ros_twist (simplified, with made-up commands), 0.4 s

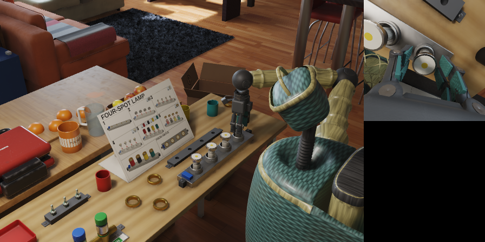R 496 -341 96, 0 0 -100, 23 -97 0, 60. Base. Camera -328 1010 1120, 55 -64 -54, -76 -65 -1

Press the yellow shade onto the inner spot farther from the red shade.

twist: {linear: {x: 0.027, y: 0.000, z: 0.084}, angular: {x: 0.00, y: 0.00, z: 0.00}}
gripper: {position: 0.060}
cmd_vel: {linear: {x: 0.000, y: 0.000}, angular: {z: 0.000}}
